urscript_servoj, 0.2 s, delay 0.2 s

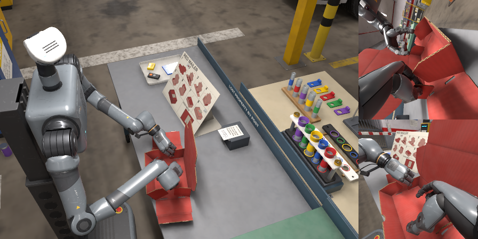R joints -2 31 -18 116 61 -71 1, 430 -115 101, -37 38 -85, 80 59 -8, 46, tips 17 4 124, 27 89 125, 6 44 75, -13 40 66. L joints 1 32 -47 109 20 -28 -39, 489 33 53, 59 -6 -81, -16 97 -18, 0, tips 15 -42 122, 24 -53 125, 6 -45 64, -14 -43 56. Torso joints 766. Base. Camera 327 -996 1353, 13 69 -71, 98 -19 0
servoj([-0.0345, 0.5412, -0.3183, 2.0160, 1.0654, -1.2390, 0.0171]) # right
rq_move(132) # right
set_thumb([0.017, 0.004, 0.124]) # right
set_index([0.027, 0.089, 0.125]) # right
set_middle([0.006, 0.044, 0.075]) # right
set_ring([-0.013, 0.040, 0.066]) # right
servoj([0.0232, 0.5595, -0.8147, 1.8947, 0.3484, -0.4830, -0.6776]) # left
rq_move(255) # left
set_thumb([0.015, -0.042, 0.122]) # left
set_index([0.024, -0.053, 0.125]) # left
set_middle([0.006, -0.045, 0.064]) # left
set_ring([-0.014, -0.043, 0.056]) # left
set_torso([0.766])
set_base([0.000, 0.000, 0.0000])

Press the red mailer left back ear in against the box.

servoj([-0.1172, 0.5225, -0.1538, 1.9989, 1.3021, -1.2735, 0.0640]) # right
rq_move(106) # right
set_thumb([0.017, -0.003, 0.124]) # right
set_index([0.028, 0.096, 0.125]) # right
servoj([0.0312, 0.5606, -0.8225, 1.8832, 0.3595, -0.4894, -0.6783]) # left
rq_move(254) # left
set_thumb([0.025, -0.067, 0.110]) # left
set_index([0.022, -0.023, 0.107]) # left
set_middle([0.006, -0.044, 0.064]) # left
set_ring([-0.013, -0.043, 0.056]) # left
